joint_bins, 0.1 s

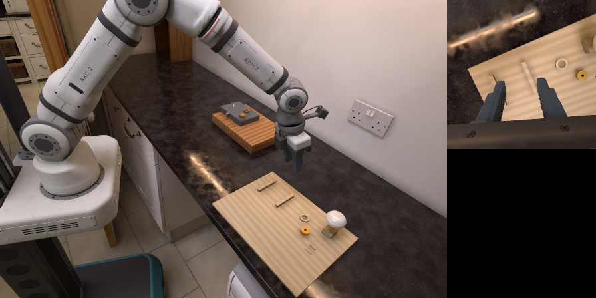R joints 11 34 93 2 38 -18, 680 -115 151, 26 -3 -96, 9 -100 5, 40. Torso joints 578. Base. Camera 306 -626 631, 24 76 -60, 97 -25 7

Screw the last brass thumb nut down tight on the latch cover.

135 135 114 127 144 100 94 128 128 128 128
